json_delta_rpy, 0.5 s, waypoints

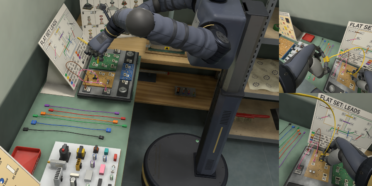R 560 -77 940, 4 34 -94, 99 -12 0, 0, tips 15 36 124, 17 54 125, 7 45 63, -10 41 57, -22 41 52. L 546 66 1071, 16 -41 -90, -70 -69 19, 8, tips 18 -32 106, 17 -65 107, 6 -45 62, -10 -42 56, -22 -42 51. Base. Camera 308 1279 1899, 1 -76 -65, -99 -8 7

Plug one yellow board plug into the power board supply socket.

{"right": {"position": {"x": 48.0, "y": -50.1, "z": -80.8}, "rotation": {"roll": 0.0, "pitch": 0.3, "yaw": 0.1}, "thumb": {"thumb_x": 1.4, "thumb_y": 11.1, "thumb_z": -3.9}, "index": {"index_x": 1.5, "index_y": -10.3, "index_z": -4.0}, "ring": {"ring_x": 0.2, "ring_y": 2.4, "ring_z": -1.4}, "little": {"little_x": 0.2, "little_y": 0.6, "little_z": -0.7}}, "left": {"position": {"x": 43.1, "y": -34.3, "z": -99.3}, "rotation": {"roll": -6.3, "pitch": 1.4, "yaw": -27.0}, "grip": 0.00, "thumb": {"thumb_x": 0.6, "thumb_y": -4.3, "thumb_z": -1.7}, "index": {"index_x": 0.7, "index_y": 4.9, "index_z": -2.1}, "middle": {"middle_x": 0.0, "middle_y": 0.4, "middle_z": 0.3}, "ring": {"ring_x": -0.2, "ring_y": -0.2, "ring_z": -0.2}, "little": {"little_x": 0.4, "little_y": 0.0, "little_z": -0.1}}}
